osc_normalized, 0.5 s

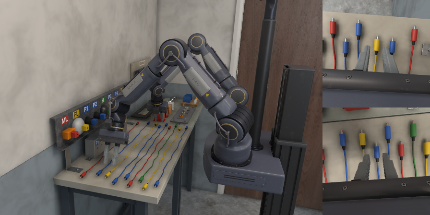R 477 -275 59, 0 -41 -91, -100 0 0, 24. L 520 292 59, 1 41 -91, 100 -2 0, 24. Base. Camera 81 1189 571, 24 -93 -28, -96 -26 3

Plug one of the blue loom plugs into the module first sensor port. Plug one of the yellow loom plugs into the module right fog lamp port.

[-0.004, -0.069, -0.208, -0.001, 0.002, -0.018, 0.56, 0.016, 0.068, -0.212, 0.000, 0.003, -0.014, 0.57, 0.000, 0.000, 0.000]
